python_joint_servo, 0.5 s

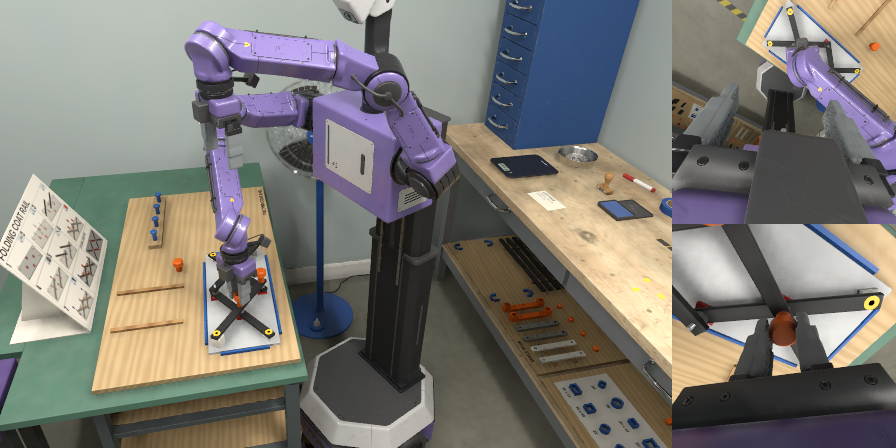R joints 105 3 52 83 95 67 -145, 491 17 96, 0 0 -100, -25 97 0, 28. L joints 152 -2 32 56 29 -122 70, 521 75 529, 0 0 -100, 0 -100 0, 94. Torso joints 821. Base. Camera 948 993 1001, -52 -66 -54, -79 61 2
right.servo_j([1.837, 0.053, 0.912, 1.444, 1.656, 1.170, -2.537])
right.gripper.move(0.028)
left.servo_j([2.652, -0.032, 0.561, 0.982, 0.502, -2.128, 1.216])
left.gripper.move(0.094)
torso.move(0.821)
base.move(0.000, 0.000, 0.000)

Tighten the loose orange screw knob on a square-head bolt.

right.servo_j([1.854, 0.041, 0.888, 1.451, 1.690, 1.140, -1.241])
right.gripper.move(0.000)
left.servo_j([2.651, -0.032, 0.561, 0.980, 0.503, -2.129, 1.217])
